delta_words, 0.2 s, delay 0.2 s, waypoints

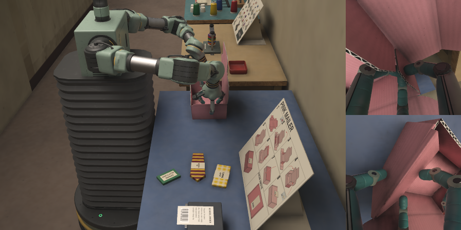R 147 923 1505, 0 94 33, 0 -33 94, 63, tips 0 -41 142, 34 20 141, -34 19 141. L 173 939 1718, 38 93 -1, 3 0 100, 0, tips 0 9 132, 5 -6 132, -6 -5 132. Base. Camera 980, -2 54 84, 100 4 0

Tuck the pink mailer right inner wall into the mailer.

R near 1 tipaway 0 close 5t500506499i500499500m500500500 L left 2 down 4 near 1 tipaway 0 open 8t500484488i482513480m519513479 B500500500
